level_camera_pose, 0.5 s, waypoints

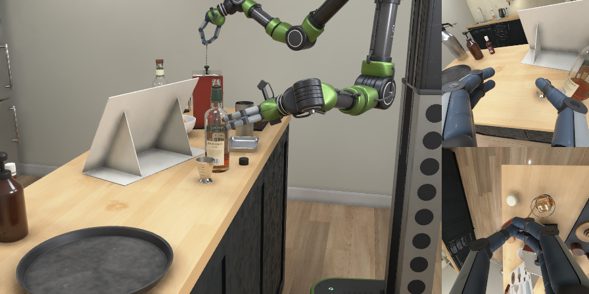R -73 239 2431, -42 91 3, 90 42 -7, 0, tips 0 -4 144, 12 4 146, -12 3 146. L 27 365 1430, -94 33 9, 18 26 95, 68, tips 0 43 145, 12 -42 147, -12 -42 146. Base. Camera 1491, 0 29 96, 100 1 0
R482560858458591503590542493000t500500500i500500500m500500500 L507591608406533509518526595068t500500500i500500500m500500500 B500500500

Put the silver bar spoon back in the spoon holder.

R481560858458591503590542493000t500505498i500496498m500495498 Li500499500
